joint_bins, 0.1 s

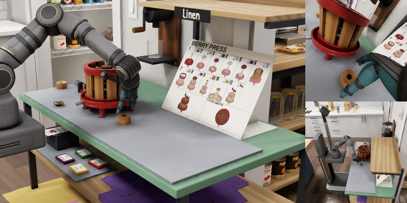R joints -7 47 -57 99 80 83 -102, 459 -135 67, -16 26 -95, 86 51 0, 81, tips 13 -10 103, 18 88 105, 3 88 105. Torso joints 493. Base. Camera -350 -1388 558, 57 77 -30, 80 -60 0

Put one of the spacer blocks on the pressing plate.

129 130 130 128 129 127 126 230 128 132 128 128 123 128 128 123 128 128 128 128 128
